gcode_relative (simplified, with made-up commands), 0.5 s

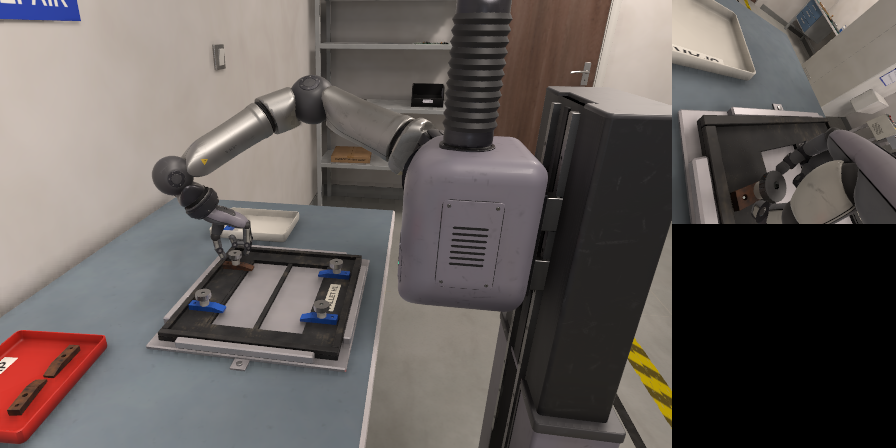R 457 -184 43, 1 0 -100, -86 -52 -1, 20, tips 13 17 104, 13 62 105, 5 37 62, -9 34 56. Base. Camera 124 589 458, 15 -91 -40, -99 -16 0

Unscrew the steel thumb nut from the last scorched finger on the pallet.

G91 G1 X0.5 Y0.4 Z-0.1 A0.0 B-0.4 C-58.0 S20.3
